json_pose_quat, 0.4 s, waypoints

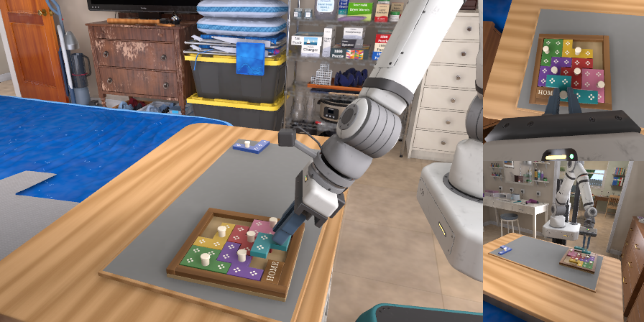R 492 285 76, 52 0 -85, 0 -100 0, 14. Camera 475 838 462, 13 -90 -42, -99 -15 0
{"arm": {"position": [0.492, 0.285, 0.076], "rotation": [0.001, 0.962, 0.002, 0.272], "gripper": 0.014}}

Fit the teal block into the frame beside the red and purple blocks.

{"arm": {"position": [0.492, 0.284, 0.064], "rotation": [-0.001, 0.962, 0.001, 0.272], "gripper": 0.000}}
